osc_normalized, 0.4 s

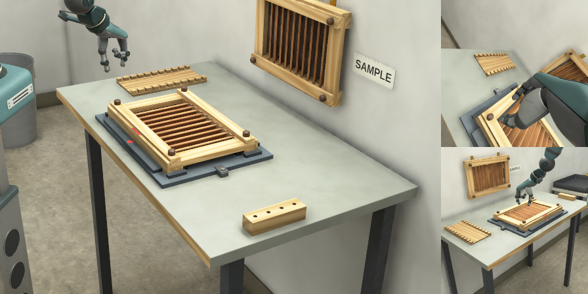R 438 -180 163, 0 0 -100, 89 -46 0, 25, tips 15 19 125, 15 74 125, 6 44 75. Base. Camera -1109 -831 763, 87 19 -46, 23 -97 1

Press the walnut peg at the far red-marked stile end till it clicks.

done
